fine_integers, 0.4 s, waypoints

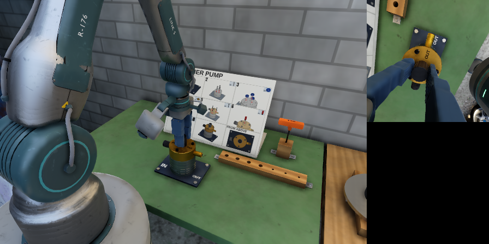R 427 -51 132, 1 0 -100, -100 4 -1, 29. Base. Camera -146 -342 601, 77 37 -52, 43 -90 -2
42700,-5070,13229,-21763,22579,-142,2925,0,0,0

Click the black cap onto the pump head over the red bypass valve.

42723,-5050,13212,-21725,22644,-44,4239,4,89,1
